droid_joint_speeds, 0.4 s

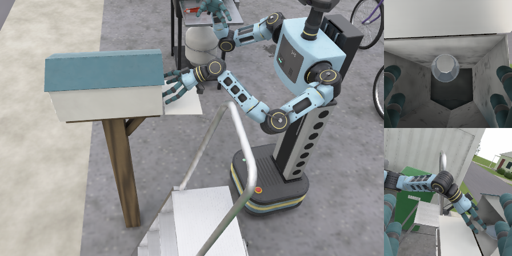R joints 47 27 9 115 102 -86 54, 441 -150 1291, 27 96 -7, 91 -23 35, 112, tips 19 -66 131, 19 66 131, -19 66 131, -19 -66 131. L joints 69 22 -49 88 -150 70 126, 695 72 1123, 85 -21 -49, 24 97 1, 106, tips 19 62 131, 19 -61 131, -19 -61 131, -19 60 131. Torso joints 680. Camera 887 1066 1965, -20 -66 -73, -97 26 4

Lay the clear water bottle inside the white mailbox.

[0.00, 0.00, 0.00, 0.00, 0.00, 0.00, 0.00, 0.00, 0.000, 0.000, 0.000, 0.000, 0.000, 0.000, 0.000, 0.000, 0.000, 0.000, 0.000, 0.000, -0.04, 0.21, 0.13, 0.54, 0.11, 0.36, 0.12, 0.02, 0.000, 0.000, 0.000, 0.000, 0.000, 0.000, 0.000, 0.000, 0.000, 0.000, 0.000, 0.000, 0.000]
